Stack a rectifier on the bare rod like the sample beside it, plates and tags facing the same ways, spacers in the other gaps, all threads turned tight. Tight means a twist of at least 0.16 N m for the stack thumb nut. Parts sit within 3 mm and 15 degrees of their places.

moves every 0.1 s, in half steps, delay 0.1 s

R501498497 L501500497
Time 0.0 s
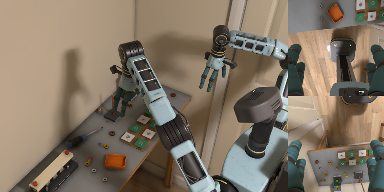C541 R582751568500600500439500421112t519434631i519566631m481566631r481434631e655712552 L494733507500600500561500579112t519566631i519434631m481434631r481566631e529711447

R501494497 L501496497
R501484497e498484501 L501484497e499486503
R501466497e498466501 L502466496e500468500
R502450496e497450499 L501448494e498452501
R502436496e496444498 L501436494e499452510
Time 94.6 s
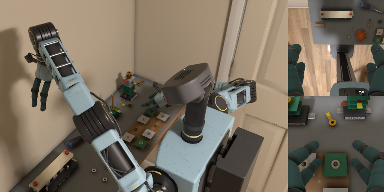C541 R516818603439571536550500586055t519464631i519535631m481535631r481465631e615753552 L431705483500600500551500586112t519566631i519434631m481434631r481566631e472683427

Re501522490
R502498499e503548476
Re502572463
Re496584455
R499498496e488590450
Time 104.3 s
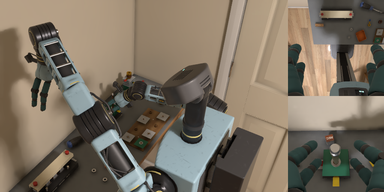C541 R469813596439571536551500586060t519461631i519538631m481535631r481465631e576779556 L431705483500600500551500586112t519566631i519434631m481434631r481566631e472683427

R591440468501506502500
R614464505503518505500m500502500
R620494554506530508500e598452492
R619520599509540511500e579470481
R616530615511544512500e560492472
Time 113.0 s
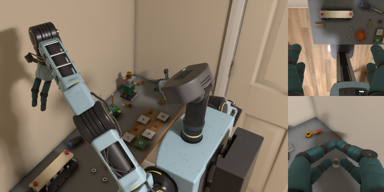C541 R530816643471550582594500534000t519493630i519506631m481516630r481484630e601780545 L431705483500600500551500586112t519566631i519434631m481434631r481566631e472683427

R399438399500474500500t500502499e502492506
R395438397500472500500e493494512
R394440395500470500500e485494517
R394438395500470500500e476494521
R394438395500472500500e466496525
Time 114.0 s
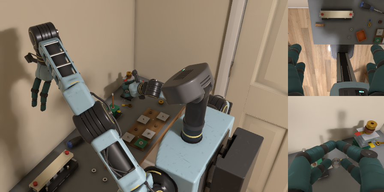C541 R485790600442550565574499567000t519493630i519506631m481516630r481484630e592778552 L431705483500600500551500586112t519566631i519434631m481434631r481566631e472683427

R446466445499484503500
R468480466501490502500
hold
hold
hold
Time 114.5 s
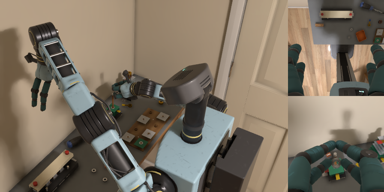C541 R476785591437550559568500573000t519493630i519506631m481516630r481484630e584780553 L431705483500600500551500586112t519566631i519434631m481434631r481566631e472683427

hold
hold
R487500509
R473502518499500498500
R468504524
R471506522
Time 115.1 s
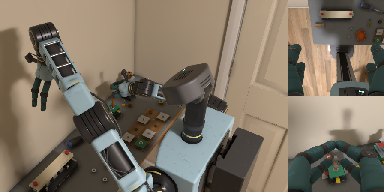C541 R473786593437550559568500573000t519493630i519506631m481516630r481484630e582780554 L431705483500600500551500586112t519566631i519434631m481434631r481566631e472683427

R482508512
R493510504
R500510500
R502510499
R501510497
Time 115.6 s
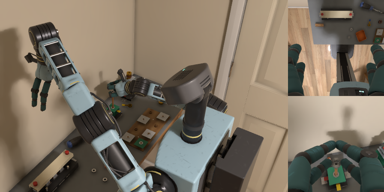C541 R470788596437550559568500573000t519493630i519506631m481516630r481484630e578781554 L431705483500600500551500586112t519566631i519434631m481434631r481566631e472683427

R501514497
R501520497e503502498
R501530497
R501550497
R502572496t500503499
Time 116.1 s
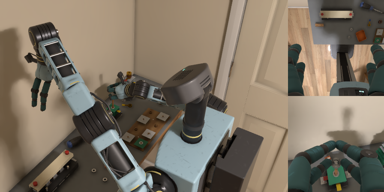C541 R470793596437550559568500573000t519493630i519506631m481516630r481484630e578782553 L431705483500600500551500586112t519566631i519434631m481434631r481566631e472683427

R502588496
R503590498e505522475
R501568497
R501542497
R501516497
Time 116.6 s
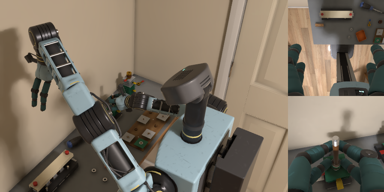C541 R470810596437550559568500573000t519493630i519506631m481516630r481484630e580786548 L431705483500600500551500586112t519566631i519434631m481434631r481566631e472683427

hold
hold
hold
hold
hold
hold
Rt500502499
hold
hold
hold
hold
hold
hold
hold
hold
Ri500497498
hold
hold
Rt500502500i500497499
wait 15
R501500497t500501499r500503499
Rt500493500i500506500m500503500r500497500
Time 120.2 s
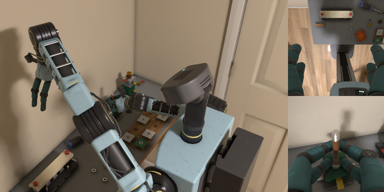C541 R470811596437550559568500573000t519494631i519507631m481516630r481484630e580787547 L431705483500600500551500586112t519566631i519434631m481434631r481566631e472683427

Rt500481501i500520501m500513501r500487501
R503496498t500476501i500528501m500519501r500481501
R507482493t500478500i500523500
R518464483t500488500
R542446458500498500500
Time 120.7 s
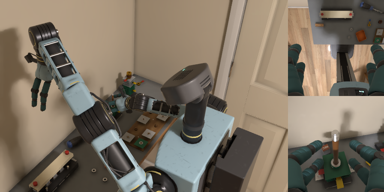C541 R470810595437550559568500573049t519467631i519532631m481533631r481467631e580787547 L431705483500600500551500586112t519566631i519434631m481434631r481566631e472683427

R568442436500492500500e578466508
R587462418498468497500e621424523
R591490410496440493500e638370538
R583514408494420487500e625332546
R571524409494412487500e587328540
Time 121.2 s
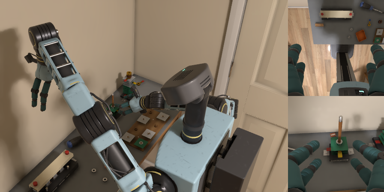C541 R486803581427553544551499586054t519465631i519536631m481535631r481465631e599776550 L431705482500600500551500586112t519566631i519434631m481434631r481566631e472683427

R552524420495418489500e543352536
R538520434496430491500e511386531
R528516448497440492500e493422526
R527518453499440491500e494464513
R529522449502430492500e495504503
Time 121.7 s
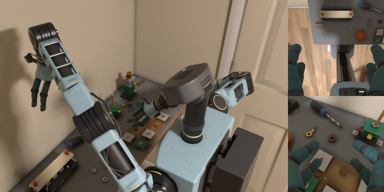C541 R496808565420560499498500600055t519465631i519536631m481535631r481465631e611747557 L431705483500600500551500586112t519566631i519434631m481434631r481566631e472683427

R527522443502420492500e488534501
R525522440502416492500e471526514
R520522441503418491500e448498534
R519522449506424491500e447496536
R519522456507428493500e453532519
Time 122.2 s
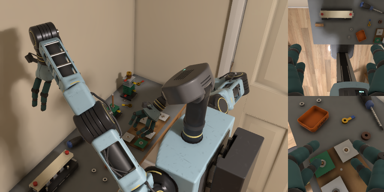C541 R502814552438566458444500583055t519465631i519536631m481535631r481465631e607749559 L431705483500600500551500586112t519566631i519434631m481434631r481566631e472683427

R518520462507434493500
R513516465506444494500
R508512473506458494500
hold
hold
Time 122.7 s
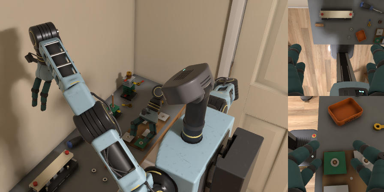C541 R505818545462570440415500553055t519465631i519536631m481535631r481465631e598759561 L431705483500600500551500586112t519566631i519434631m481434631r481566631e472683427

R502500496500498500500
hold
hold
hold
hold
Re499526488
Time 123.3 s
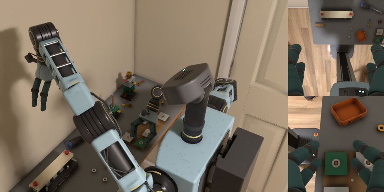C541 R505819545464571439414500551055t519465631i519536631m481535631r481465631e597760561 L431705483500600500551500586112t519566631i519434631m481434631r481566631e472683427

Re501546476
R501498497e499562467
Re497552471
hold
hold
